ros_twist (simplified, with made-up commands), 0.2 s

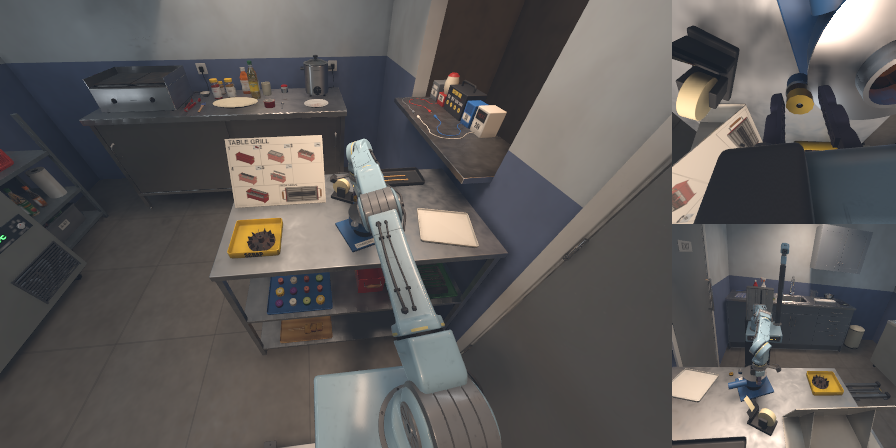R 795 18 983, 7 0 -100, -98 -16 -7, 34. Base. Head -6 44. Camera 22 176 1582, 71 -7 -70, -10 -100 0

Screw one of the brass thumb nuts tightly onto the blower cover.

twist: {linear: {x: -0.012, y: 0.026, z: -0.003}, angular: {x: -0.10, y: 0.06, z: 1.92}}
gripper: {position: 0.034}
cmd_vel: {linear: {x: 0.000, y: 0.000}, angular: {z: 0.00}}
head: {pan: 0.00, tilt: 0.00}
